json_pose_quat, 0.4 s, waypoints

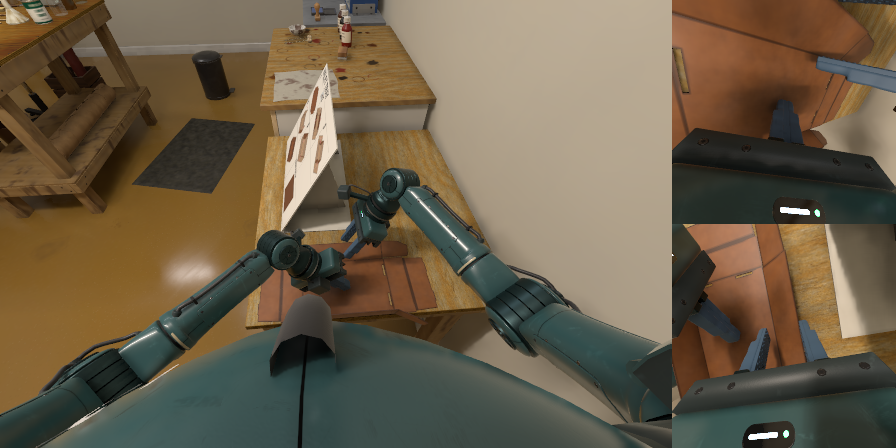R 502 -66 41, -5 48 -88, 100 1 -5, 42. L 411 -50 15, 4 -59 -80, 0 -81 59, 0. Base. Head -5 50. Camera 104 -5 605, 64 -5 -77, -8 -100 0
{"right": {"position": [0.502, -0.066, 0.041], "rotation": [0.192, -0.686, -0.684, -0.156], "gripper": 0.042}, "left": {"position": [0.411, -0.050, 0.015], "rotation": [0.312, 0.950, 0.006, 0.020], "gripper": 0.000}, "base": [0.000, 0.000, 0.000], "head": [-0.082, 0.879]}

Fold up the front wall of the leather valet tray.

{"right": {"position": [0.495, -0.067, 0.038], "rotation": [0.202, -0.686, -0.684, -0.144], "gripper": 0.040}, "left": {"position": [0.411, -0.050, 0.004], "rotation": [0.305, 0.952, 0.005, 0.021]}}
